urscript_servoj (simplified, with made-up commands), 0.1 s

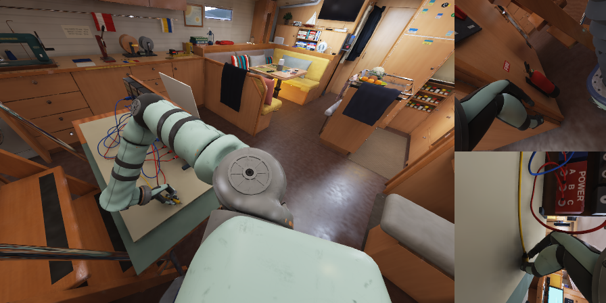R joints 92 47 -130 98 134 -106 169, 318 -338 843, -65 -6 -75, 3 -100 5, 0, tips 11 31 104, 13 51 107, 5 37 57. L joints -27 31 -23 75 8 3 14, 131 339 537, 0 0 -100, -99 17 0, 13, tips 13 -21 105, 13 -57 105, 5 -37 62. Torso joints 279. Base. Head -72 40. Camera 63 -80 1414, 17 -73 -66, -95 -30 8
right: servoj([1.6030, 0.8269, -2.2691, 1.7047, 2.3443, -1.8530, 2.9492])
right: rq_move(255)
right: set_thumb([0.011, 0.031, 0.104])
right: set_index([0.013, 0.051, 0.107])
right: set_middle([0.005, 0.037, 0.057])
left: servoj([-0.4733, 0.5394, -0.4098, 1.3086, 0.1415, 0.0506, 0.2451])
left: rq_move(215)
left: set_thumb([0.013, -0.021, 0.105])
left: set_index([0.013, -0.057, 0.105])
left: set_middle([0.005, -0.037, 0.062])
set_torso([0.279])
set_base([0.000, 0.000, 0.0000])
set_head([-1.2642, 0.7026])

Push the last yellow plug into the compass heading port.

right: servoj([1.6270, 0.8441, -2.2726, 1.7373, 2.3480, -1.8555, 2.9492])
right: set_thumb([0.013, 0.045, 0.100])
right: set_index([0.016, 0.032, 0.101])
right: set_middle([0.005, 0.037, 0.055])
left: servoj([-0.4741, 0.5399, -0.4096, 1.3097, 0.1415, 0.0509, 0.2451])
left: set_middle([0.005, -0.037, 0.063])
set_base([0.000, 0.000, 0.0002])
